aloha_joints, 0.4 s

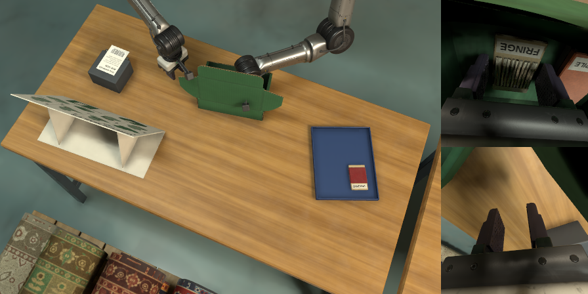R joints 74 35 -109 96 72 -64 -5, 485 -167 131, 0 0 -100, 96 -30 0, 33. L joints 16 12 -44 89 20 -93 56, 408 73 19, 0 0 -100, 22 -98 0, 66. Torso joints 499. Base. Camera 1174 362 1449, -35 -18 -92, -44 90 -1
[0.276, 0.205, -0.772, 1.560, 0.341, -1.619, 0.972, 0.70, 1.284, 0.604, -1.902, 1.677, 1.252, -1.121, -0.083, 0.36, 0.499, 0.000, 0.000, 0.000]

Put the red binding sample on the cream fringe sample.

[0.277, 0.211, -0.768, 1.592, 0.342, -1.647, 0.977, 0.74, 1.284, 0.604, -1.902, 1.676, 1.252, -1.121, -0.083, 0.36, 0.499, 0.000, 0.000, 0.000]
